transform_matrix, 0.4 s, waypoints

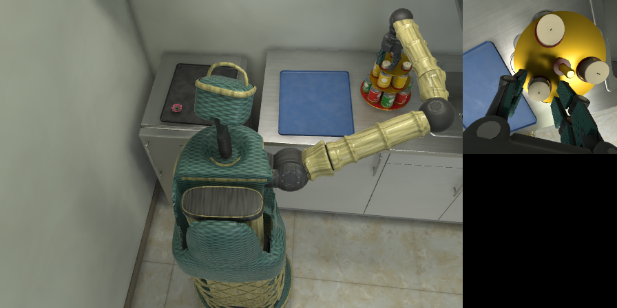R 672 -657 233, 0 1 -100, -67 -74 0, 52. Base. Camera -721 -163 1602, 54 10 -83, 7 -99 -8
matrix: 0.744 -0.668 -0.003 0.672 -0.668 -0.744 0.006 -0.657 -0.006 -0.003 -1.000 0.233; gripper: 0.052
base: 0.000 0.000 0.000

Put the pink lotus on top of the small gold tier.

matrix: 0.744 -0.668 -0.004 0.672 -0.668 -0.744 0.005 -0.649 -0.006 -0.001 -1.000 0.261
